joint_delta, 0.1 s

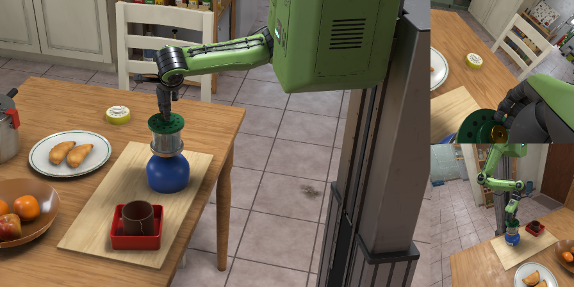R joints -16 38 113 -101 101, 315 -430 246, 0 0 -100, -3 -100 0, 30, tips 12 23 124, 25 70 125, 6 67 124, -10 42 58. Torso joints 939. Base. Camera 395 953 1086, -13 -82 -56, -99 15 1

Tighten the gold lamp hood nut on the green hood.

R460522521571443501t504501500i499499500m500501501r500499507 B500500500
